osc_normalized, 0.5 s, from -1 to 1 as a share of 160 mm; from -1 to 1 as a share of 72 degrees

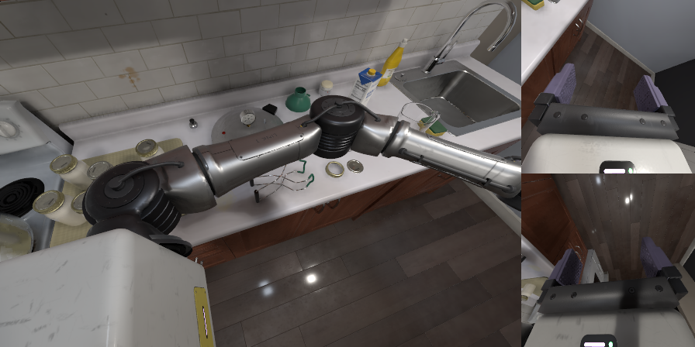R 448 -220 307, 0 0 -100, 0 -100 0, 94. L 787 75 319, 90 8 -43, 24 -91 34, 94. Base. Head 72 58. Camera 181 66 655, 16 50 -85, 95 -30 0

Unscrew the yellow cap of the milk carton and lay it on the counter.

[0.000, 0.000, 0.000, 0.000, 0.000, 0.000, -1.00, 0.000, 0.000, 0.000, 0.000, 0.000, 0.000, -1.00, 0.075, 0.001, 0.032, 0.000, 0.000]
